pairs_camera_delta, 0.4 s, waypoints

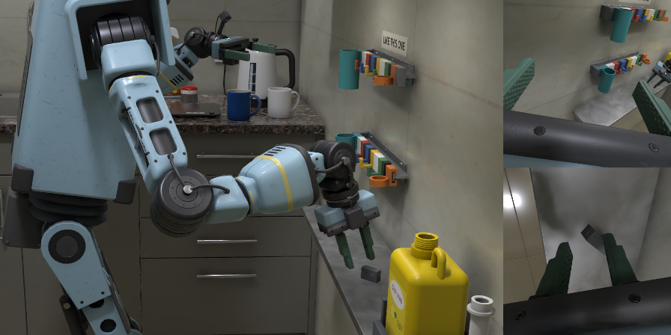R 210 176 1423, 29 92 27, 91 -35 23, 35. L 19 -310 1976, 81 23 -55, -59 28 -76, 110. Base. Camera 572, 2 -97 -25

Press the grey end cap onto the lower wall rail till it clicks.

R: position x=+0 y=+3 z=-7 rotation rx=+20.3 ry=+14.2 rz=+5.5 grip=+4 | base forward=+0 left=+0 turn_left=+0.0
